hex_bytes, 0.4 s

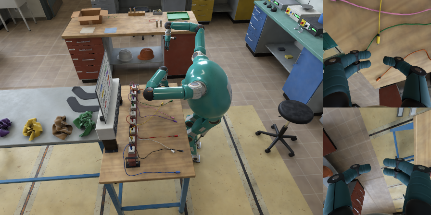R 51 1042 1913, -1 100 0, -20 0 -98, 24, tips 0 -21 129, 12 20 130, -12 20 131. L 2 1171 1368, 0 100 0, -91 0 43, 24, tips 0 21 130, 12 -21 131, -12 -20 131. Base. Camera 1300, -1 70 71, 100 1 0

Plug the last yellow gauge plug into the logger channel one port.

800800800800800800CE980080080080080080080080080081E820B837F77EB858CEF800800800800800800800800800800800800
